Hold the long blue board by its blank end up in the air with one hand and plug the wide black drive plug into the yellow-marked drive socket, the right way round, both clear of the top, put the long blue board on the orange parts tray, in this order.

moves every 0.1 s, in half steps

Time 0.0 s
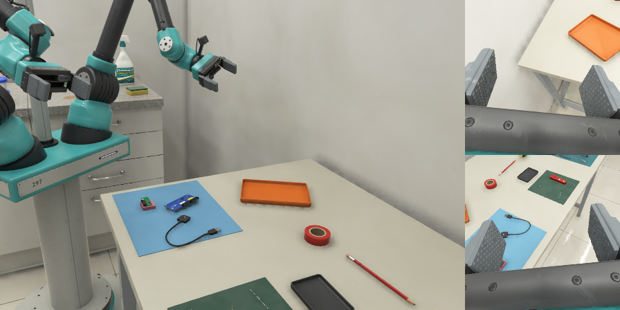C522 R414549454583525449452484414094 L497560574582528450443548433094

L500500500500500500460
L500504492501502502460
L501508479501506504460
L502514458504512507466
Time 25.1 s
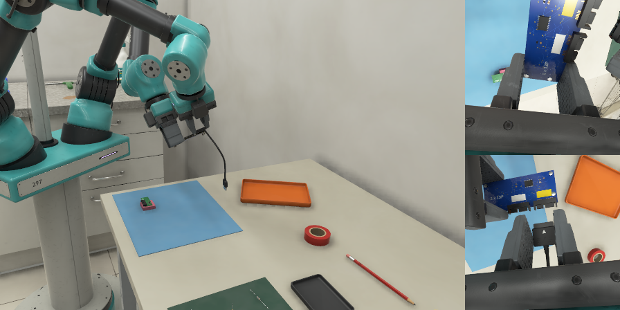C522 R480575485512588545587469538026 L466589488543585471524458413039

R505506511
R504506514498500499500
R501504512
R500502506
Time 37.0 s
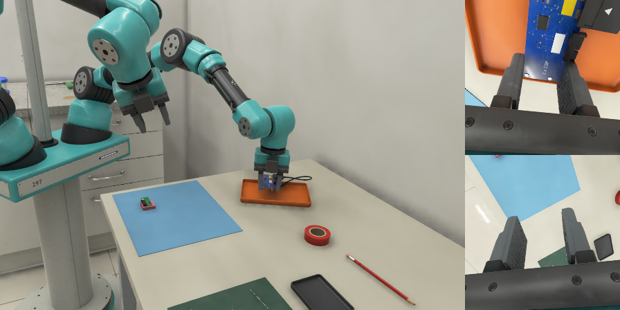C522 R460563448521589541593469519042 L531623499498600499600502494039

L483506498
L472508497500502500500
L466510496
L468510496500502500500
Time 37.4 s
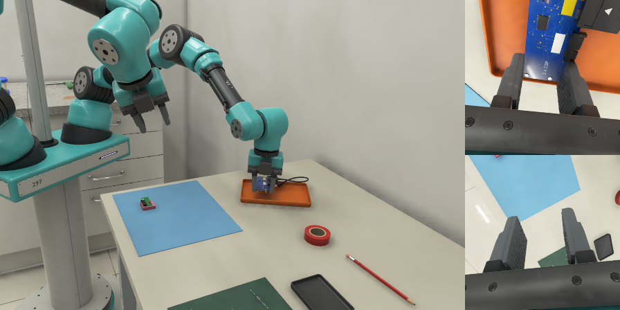C522 R460563448521589541593469519042 L525625498498600499600502493039

L479508497
L489504499
L496500499
hold
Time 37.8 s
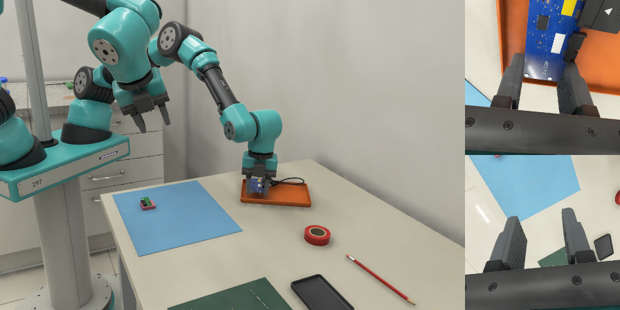C522 R460563448521589541593469519042 L522626498498600499600502492039

hold
hold
hold
hold
hold
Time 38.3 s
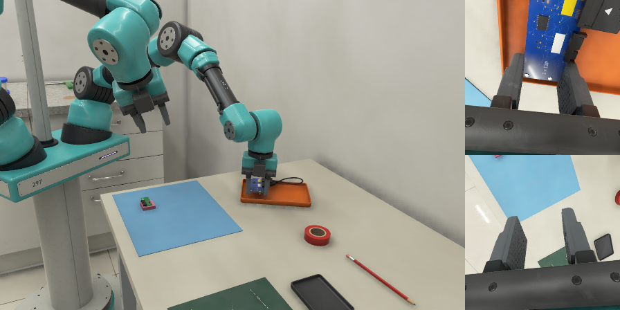C522 R460563448521589541593469519042 L522626498498600499600502492039

L500500500500502500500
L501500502500508500500
L501500504500514500500
L502500506500524500500
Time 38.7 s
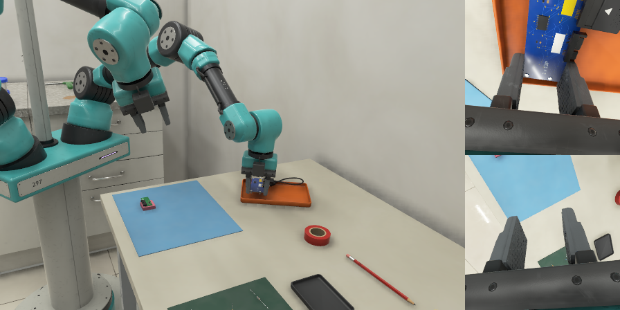C522 R460563448521589541593469519042 L522626498498600499599502485039

L502500506500532500500
L502500508500538500500
L502500508500538500500
L502500508500538500500
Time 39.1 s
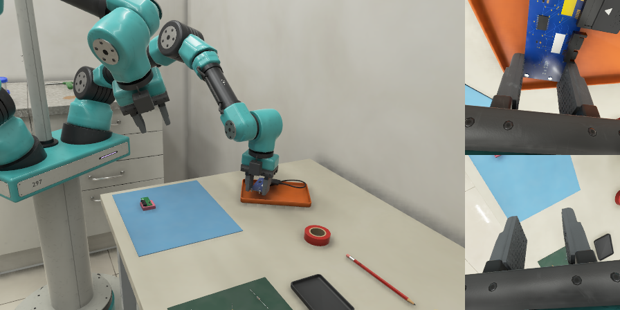C522 R460563448521589541593469519042 L523626500498600500591502458039

L502500508500538500500
L502502508500538500500
L502502508500538500500
L502500508500538500500
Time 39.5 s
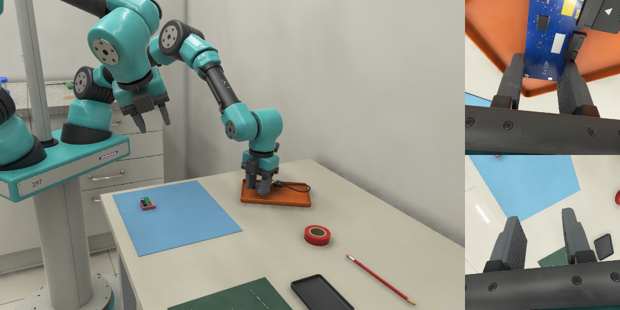C522 R460563448521589541593469519042 L523626502498600500575502434039

L504500507500538500500
L503502505500532500500
L501502504500524500500
L501500502500514500500
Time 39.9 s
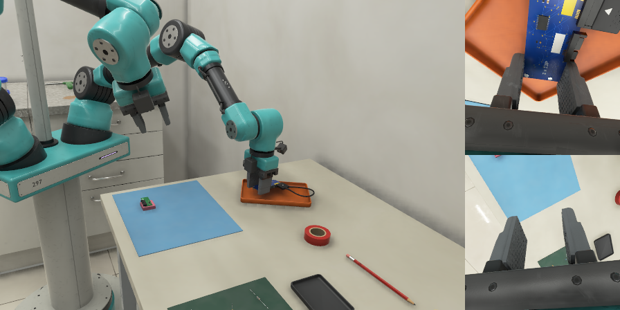C522 R460563448521589541593469519042 L523626503498600501559502419039

hold
hold
hold
hold
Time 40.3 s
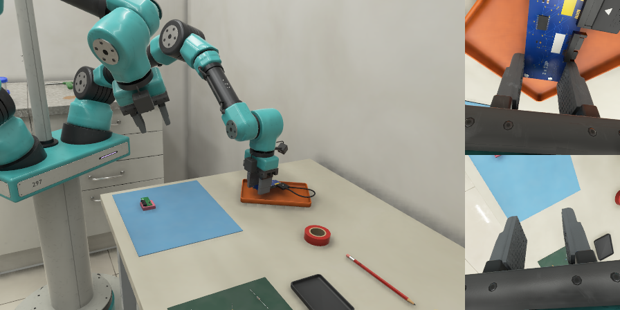C522 R460563448521589541593469519042 L524626503498600501558502419039

hold
hold
L496500501500508500500
L492502502498516499500
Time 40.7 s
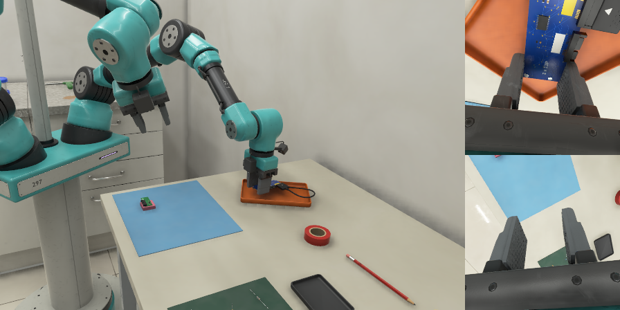C522 R460563448521589541593469519042 L523627503498600501555501416039

L490506501498520499500
L490510501498520501500
L494512500500514500500
L498512501
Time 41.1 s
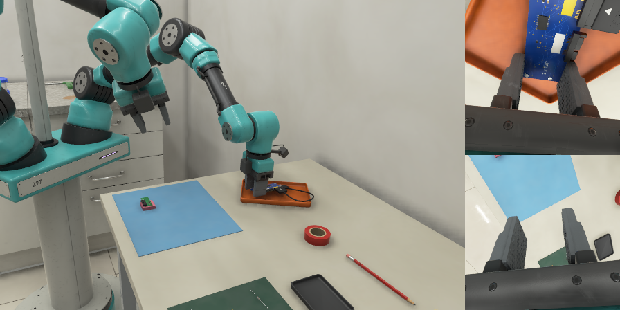C522 R460563448521589541593469519042 L521629503499600500544500410039

L500512500
L500508500
hold
hold
